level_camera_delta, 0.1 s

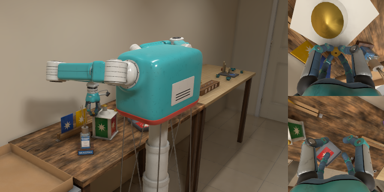R -91 563 1867, -26 95 16, 85 14 50, 50, tips 0 -32 123, 32 0 123, 0 32 123, -32 0 122. L -269 676 1594, 1 100 1, 91 0 -40, 19, tips 0 16 123, 17 0 122, 0 -17 122, -16 0 122. Base. Camera 829, 1 33 94, 100 -3 0

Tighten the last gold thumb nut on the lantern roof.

R500500500500500500501t500500500i501500500m500500500r500500500 L499499500501559501485t500489494i486500493m500515493r514500493 B500500500
